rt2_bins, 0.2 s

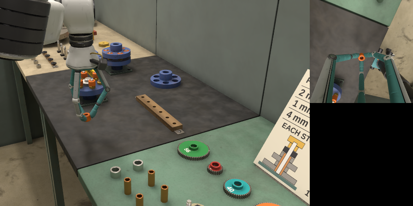R 424 -220 70, -1 0 -100, -98 20 1, 15, tips 0 -13 197, 12 8 199, -13 8 198. Base. Camera 178 -1050 524, 44 78 -44, 88 -48 1

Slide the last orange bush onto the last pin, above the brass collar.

0 149 166 139 129 129 137 180 128 128 128 128 128 128 128 128 128 128 128 128
